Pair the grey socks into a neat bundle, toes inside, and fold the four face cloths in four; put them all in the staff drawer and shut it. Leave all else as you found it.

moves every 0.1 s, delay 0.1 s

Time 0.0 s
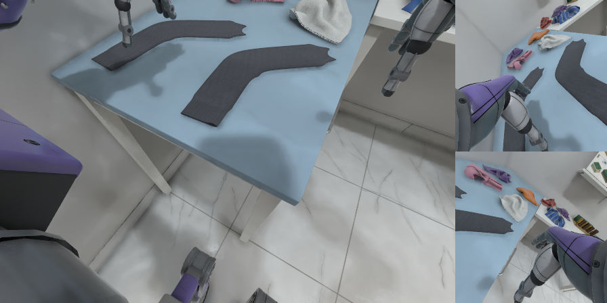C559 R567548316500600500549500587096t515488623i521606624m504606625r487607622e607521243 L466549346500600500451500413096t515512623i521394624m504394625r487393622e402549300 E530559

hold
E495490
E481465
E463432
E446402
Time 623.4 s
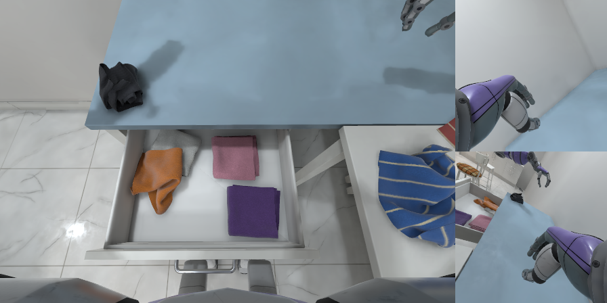C569 R599568342494600503406493533030t515524624i521570626m504569625r487570622e620535265 L447549363538584538459552425031t515476624i521430625m504430625r488430622e388544264 E500569

L496507470492520511500e497492499
L497504472495521509500e498494499
L496503475497520508500e500496501
L496502478499519508500e500496502
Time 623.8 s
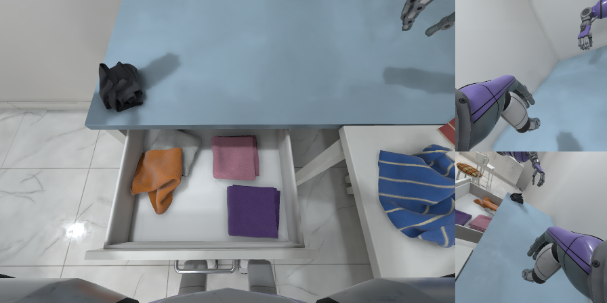C569 R599568342494600503406493533030t515524624i521570626m504569625r487570622e620535265 L446553350532593518431536437031t515476624i521430625m504430625r488430622e387541263 E500569

L496502481500518507500
L496502485500515506500
L496501488500513504500
L496501491500510503500
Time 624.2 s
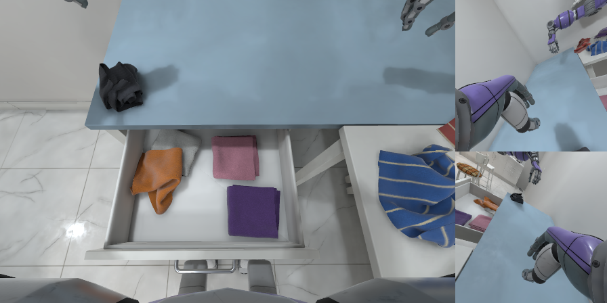C569 R599567342494600503406493533030t515524624i521570626m504569625r487570622e620535265 L443553341526596511415528456031t515476624i521430625m504430625r488430622e387540264 E500569

L497501492501508503500
L498501495501506502500
L499500497
L500500499
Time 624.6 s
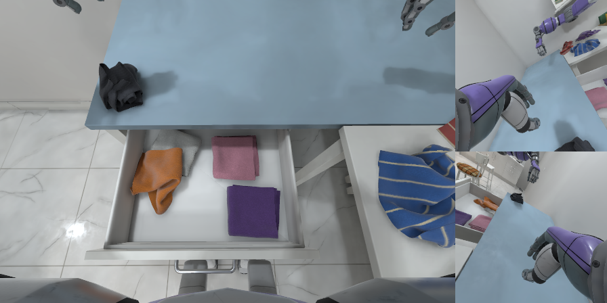C569 R599567342494600503406493533030t515524624i521570626m504569625r487570622e620535265 L442554338524597509409526466031t515476624i521430625m504430625r488430622e387540264 E500569

hold
hold
R494501497
R488502494500499501500
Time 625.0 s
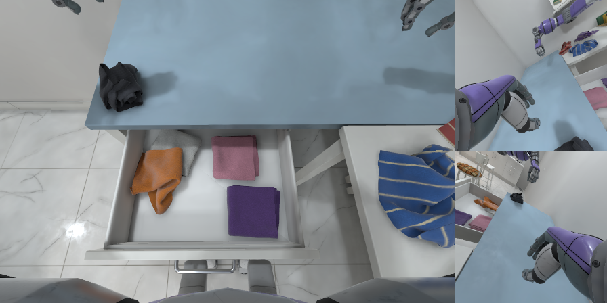C569 R598568342494600503406493533030t515524624i521570626m504569625r487570622e621535264 L442554338524597509410526466031t515476624i521430625m504430625r488430622e387540264 E500569

R480503490500497501500
R474504486500497501500
R467505483501497502500
R463506481501496502500
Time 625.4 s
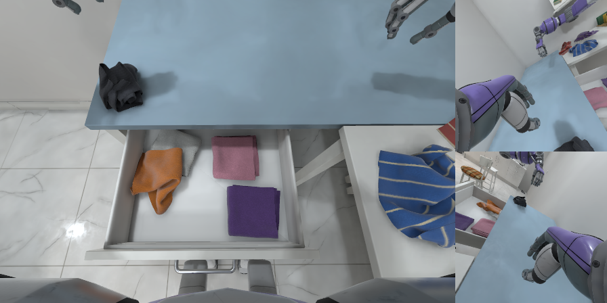C569 R587569336492600503405491529030t515524624i521570626m504569625r487570622e623536259 L442554338524597509410526466031t515476624i521430625m504430625r488430622e387540264 E500569

R462507481500496502500
R462507481500496502500
R462508481500495502500
R462508481500495502500e501500497
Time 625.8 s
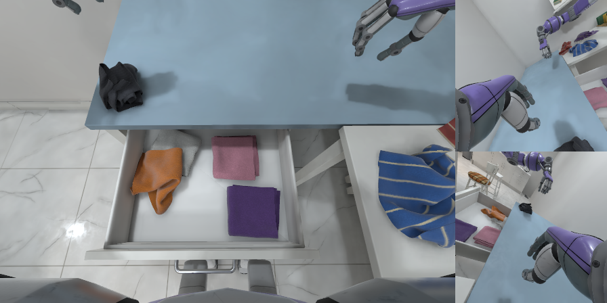C569 R570572328490599503403490523030t515524624i521570626m504569625r487570622e624537256 L442554338524597509410526466031t515476624i521430625m504430625r488430622e387540264 E500569

R461508481500496503500
R462507482500496503500
R462509482500496502500
R461510482500497501500
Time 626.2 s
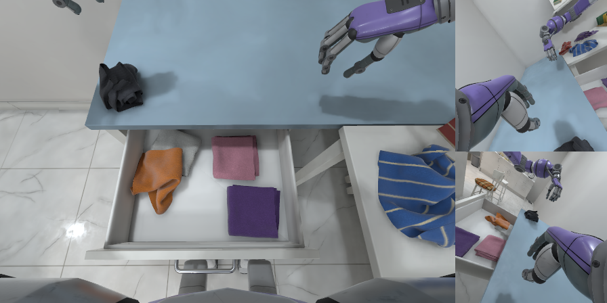C569 R553576319487599502402487517030t515524624i521570626m504569625r487570622e624538256 L442554338524597509410526466031t515476624i521430625m504430625r488430622e387540264 E500569

R462509482500498501500
R462509482500498501500
R461509482500498500500
R461510482500498500500e491509515
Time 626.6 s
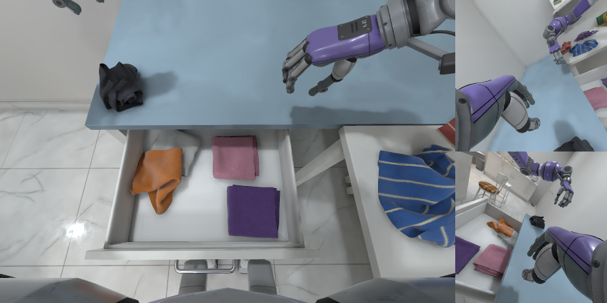C569 R536580312487599502402487514030t515524624i521570626m504569625r487570622e621543261 L442554338524597509410526466031t515476624i521430625m504430625r488430622e387540264 E500569

R461510482500498501500
R462511483500498501500
R462512483500498500500
R462512483500498500500
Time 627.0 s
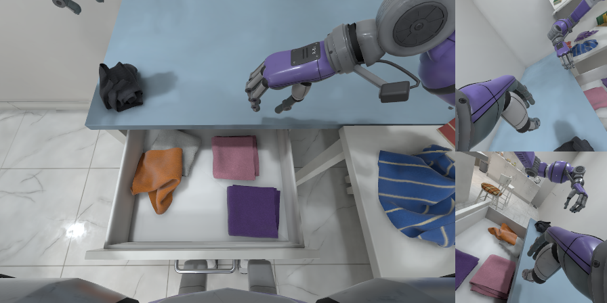C569 R519585304486599501402486511030t515524624i521570626m504569625r487570622e615549269 L442554338524597509410526466031t515476624i521430625m504430625r488430622e387540264 E500569

R462512483501498500500
R462514483501498500500
R462516484
R463516485
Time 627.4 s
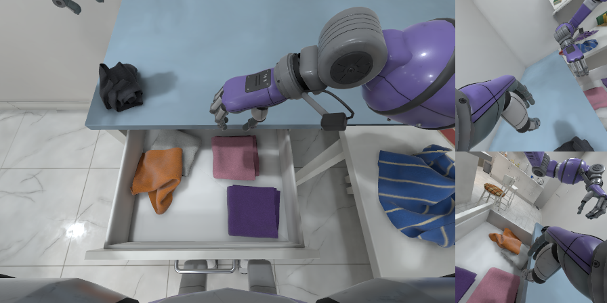C569 R503591297487599501401487509030t515524624i521570626m504569625r487570622e604558277 L442554338524597509410526466031t515476624i521430625m504430625r488430622e387540264 E500569

R463518485500500501500
R464521486e469522511
R464523486
R465523485500501500500
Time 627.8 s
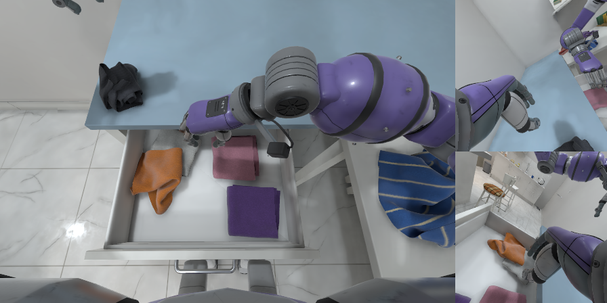C569 R487600290486599501401486509030t515524624i521570626m504569625r487570622e591567282 L442554338524597509410526466031t515476624i521430625m504430625r488430622e387540264 E500569

R469524482500502500500
R474523480501503500500
R478522478501504500500
R482519478500504501500
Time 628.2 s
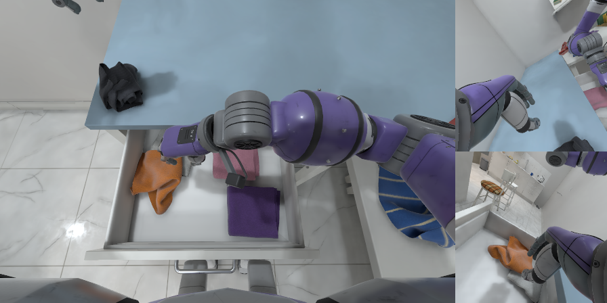C569 R475610282487599502402487513030t515524624i521570626m504569625r487570622e579579279 L442554338524597509410526466031t515476624i521430625m504430625r488430622e387540264 E500569

R488515482500503501500
R493511487500502500500
R497506493
R499501497500501500500
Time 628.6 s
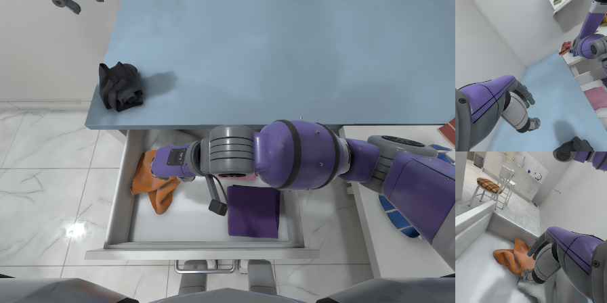C569 R472615276487599502402486516030t515524624i521570626m504569625r487570622e576584274 L442554338524597509410526466031t515476624i521430625m504430625r488430622e387540264 E500569

hold
R500500500
Rt500497500i500502500m500503500r500502500
R497500499500502501500t500492500i500507500m500508500r500507500
R494500498500505501500t500493500m500507500
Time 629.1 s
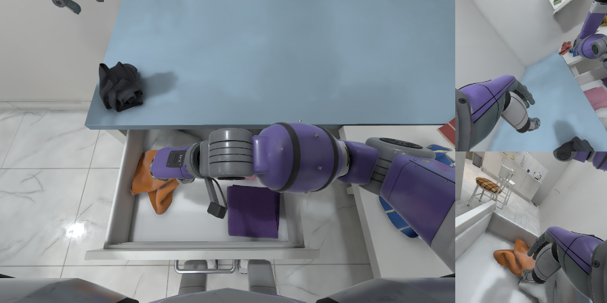C569 R472615276486599502402486517033t515523624i521571626m504571625r487571622e575585273 L442554338524597509410526466031t515476624i521430625m504430625r488430622e387540264 E500569

R490501497500508502500
R488502497500511503500
R485503495499514503500
R484504495499515503500
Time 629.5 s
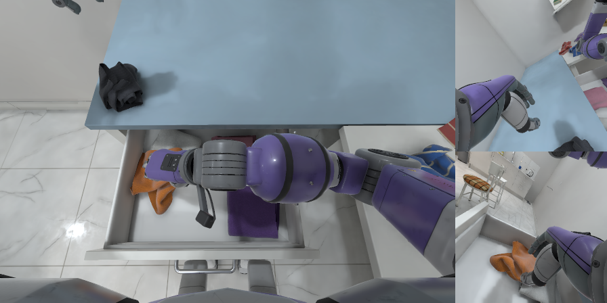C569 R467615275483599504406483530045t515517624i521576626m504577625r487577622e570591267 L442554338524597509410526466031t515476624i521430625m504430625r488430622e387540264 E500569

R483504495499516504500
R484504496499516504500
R485505496499517504500
R486506497500516503500e481511474
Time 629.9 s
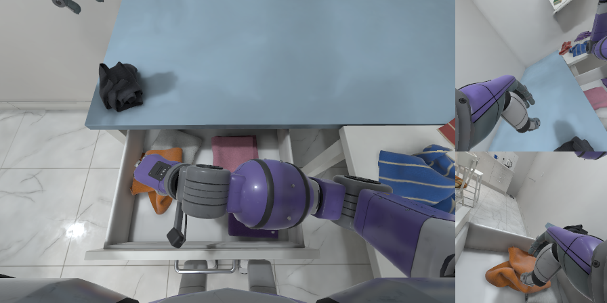C569 R460617273479598506417479552045t515517624i521576626m504577625r487577622e561598255 L442554338524597509410526466031t515476624i521430625m504430625r488430622e387540264 E500569

R486507498500516503500e482508476
R487507499499516504500
R488508499498516504500
R488508500498516503500
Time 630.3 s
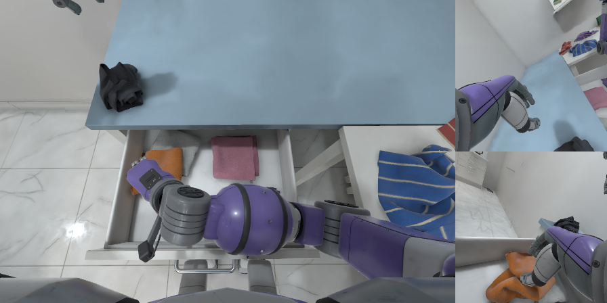C569 R454621272476597509434476571045t515517624i521576626m504577625r487577622e553602244 L442554338524597509410526466031t515476624i521430625m504430625r488430622e387541264 E500569

R489509501498516503500
R489511501497516503500
R490512501497516503500
R491513501497516503500e483500485
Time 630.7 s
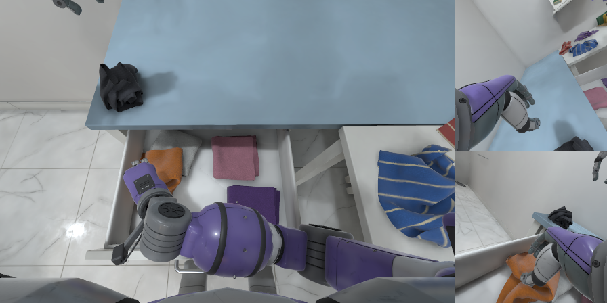C569 R449625273474596511454477586045t515517624i521576626m504577625r487577622e545603234 L442554338524597509410526466031t515476624i521430625m504430625r488430622e387540264 E500569

R492514500497515503500e485499494
R492516500498514503500e487499500
R493517500499509502500e492499507
R496517501e498499514
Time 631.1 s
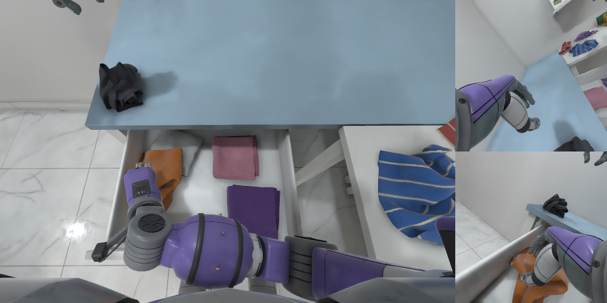C569 R445631273472595513475479595045t515517624i521576626m504577625r487577622e539602234 L442554338524597509410526466031t515476624i521430625m504430625r488430622e387540264 E500569

R497514501e500498514
R498512500e501499510
Re501499505
R500502499
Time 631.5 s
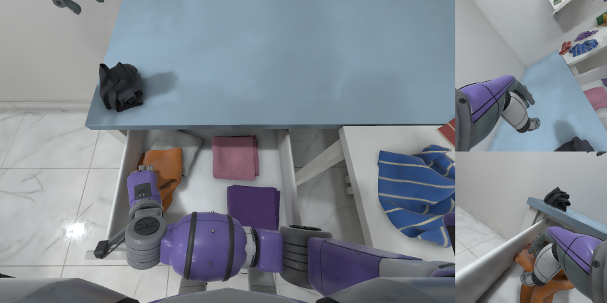C569 R444637273472595514476479595045t515517624i521576626m504577625r487577622e539602238 L442554338524597509410526466031t515476624i521430625m504430625r488430622e387540264 E500569

hold
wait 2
R499501500
R498503500
R498504500
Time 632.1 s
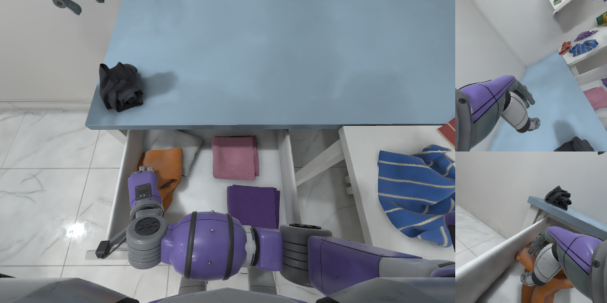C569 R444638273472595514476479595045t515517624i521576626m504577625r487577622e539602238 L442554338524597509410526466031t515476624i521430625m504430625r488430622e387540264 E500569

R499505500
R500504500
R501506500
R502508500
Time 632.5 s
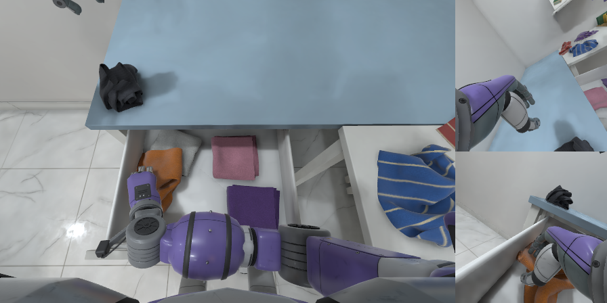C569 R443639273471595514476479595045t515517624i521576626m504577625r487577622e538602238 L442554338524597509410526466031t515476624i521430625m504430625r488430622e387541264 E500569

R500500500500500500500
hold
R500501500
hold
hold
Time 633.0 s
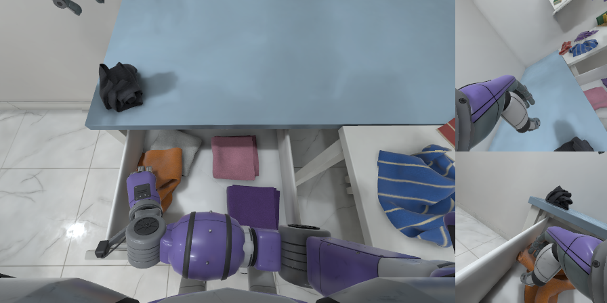C569 R442638273471595514476479595045t515517624i521576626m504577625r487577622e538602238 L442554338524597509410526466031t515476624i521430625m504430625r488430622e387540264 E500569

R499499500
R499496501
R499492502
R501492502
R501496501
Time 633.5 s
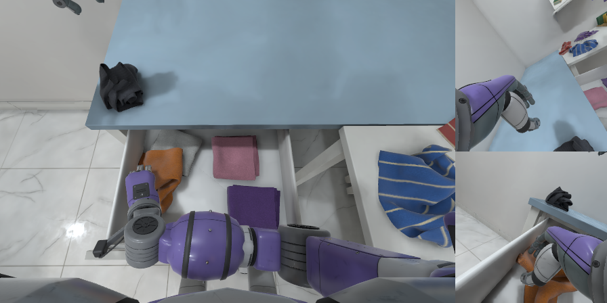C569 R443636274471595514476479595045t515517624i521576626m504577625r487577622e538601238 L442554338524597509410526466031t515476624i521430625m504430625r488430622e387540264 E500569

R500499501
hold
hold
hold
Re501498518
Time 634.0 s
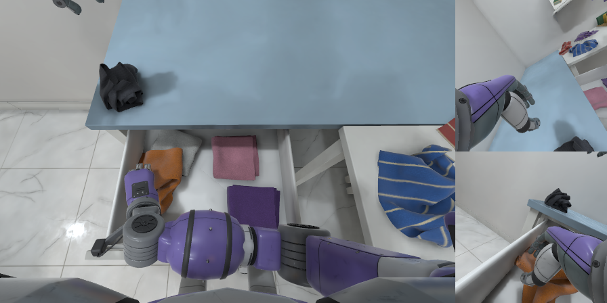C569 R443635274471595514476479595045t515517624i521576626m504577625r487577622e538601238 L442554338524597509410526466031t515476624i521430625m504430625r488430622e387540264 E500569

Re501494537
Re499489545
R500500500e496486544
Re493483543
